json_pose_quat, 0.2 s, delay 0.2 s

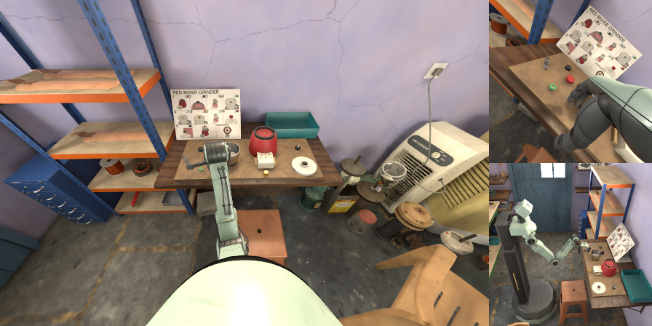R 615 137 81, 0 0 -100, 97 23 0, 82, tips 20 5 149, 31 104 150, 8 107 150, -14 48 80. Base. Head 0 46. Camera 111 0 665, 69 0 -72, 0 -100 0
{"arm": {"position": [0.615, 0.137, 0.081], "rotation": [0.000, 0.619, 0.786, -0.003], "gripper": 0.082, "thumb": [0.020, 0.005, 0.149], "index": [0.031, 0.104, 0.150], "middle": [0.008, 0.107, 0.150], "ring": [-0.014, 0.048, 0.080]}, "base": [0.000, 0.000, 0.000], "head": [-0.001, 0.803]}

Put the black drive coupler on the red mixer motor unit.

{"arm": {"position": [0.686, 0.212, 0.080], "rotation": [0.001, 0.559, 0.829, 0.003], "gripper": 0.049, "thumb": [0.020, 0.022, 0.149], "index": [0.031, 0.086, 0.150], "middle": [0.008, 0.089, 0.150]}, "head": [-0.004, 0.803]}
